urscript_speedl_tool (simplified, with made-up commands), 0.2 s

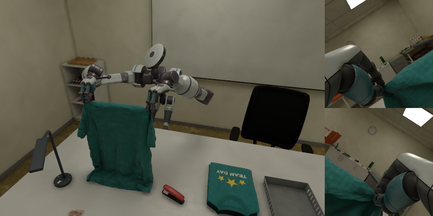R -440 534 1036, -5 80 -59, -8 -59 -80, 0, tips 22 53 151, 27 72 155, 6 65 153. L -56 532 936, -24 80 -54, 33 59 74, 0, tips 21 -56 150, 29 -71 155, 6 -61 152. Base. Camera 1051, 1 49 87, 100 -1 0

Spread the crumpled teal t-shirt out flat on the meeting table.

right: speedl(in_tool([0.020, -0.173, 0.054, 0.15, 0.02, -0.02]), a=5)
right: rq_move(255)
right: set_thumb([0.000, 0.000, 0.000])
right: set_index([0.000, 0.000, 0.000])
right: set_middle([0.000, 0.000, 0.000])
left: speedl(in_tool([0.018, 0.173, 0.055, -0.13, 0.01, 0.03]), a=5)
left: rq_move(255)
left: set_thumb([0.000, 0.000, 0.000])
left: set_index([0.000, 0.000, 0.000])
left: set_middle([0.000, 0.000, 0.000])
set_base([-0.002, 0.000, 0.00])
